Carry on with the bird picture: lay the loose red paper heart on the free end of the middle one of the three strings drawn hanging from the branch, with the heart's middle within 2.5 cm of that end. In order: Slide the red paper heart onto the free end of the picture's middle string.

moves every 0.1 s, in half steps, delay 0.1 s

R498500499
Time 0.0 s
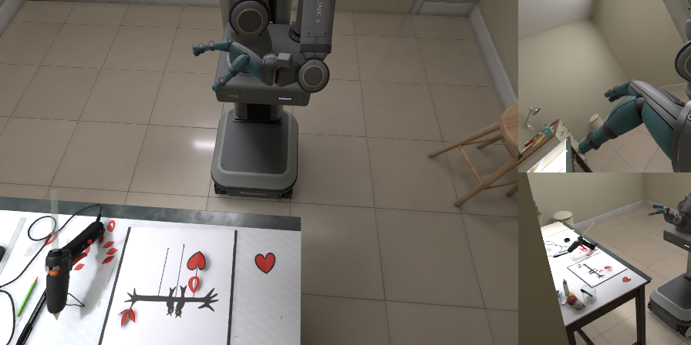C564 R471601358410508457456484588081t513490603i518589604m503590605e523554415

Rt506503501i500503499m500501500
Rt531522501i501508497m500508499
Rt549548489i503521488m500519496
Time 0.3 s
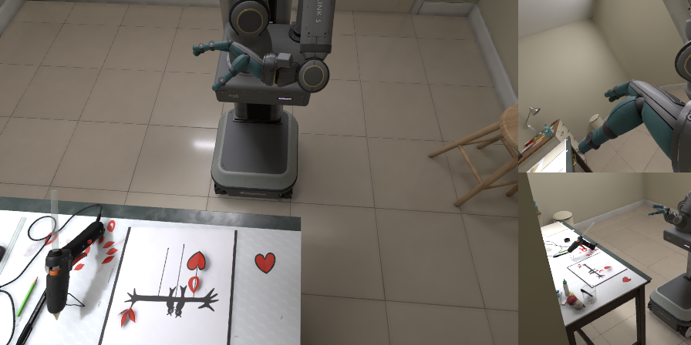C564 R472601358410508457456484588081t516491604i518591604m503590605e523554415

Rt542569472i504526481m500530487
Rt509575460i504523481m500528483
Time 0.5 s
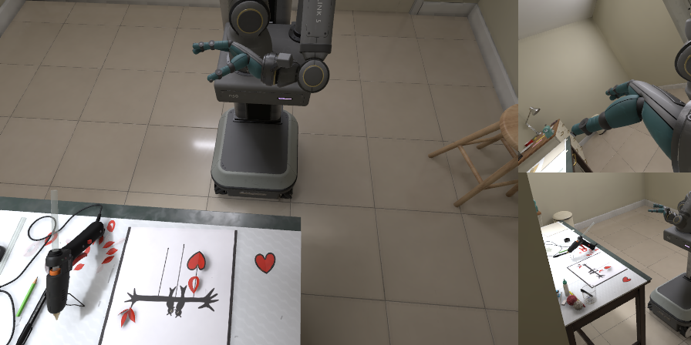C564 R472601358410508457456484588071t553519601i520603598m503603603e523554415

Rt487555468m500515489
Rt482531480m500508493
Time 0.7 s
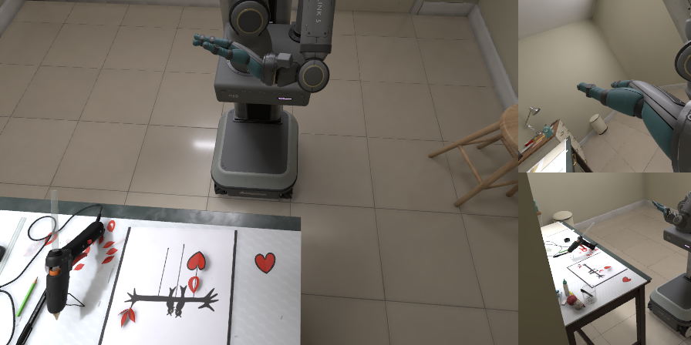C564 R472601358410508457456484588033t559575570i522617586m503624590e523554415

Rt489512492m500504496
Rt494504498m500504497
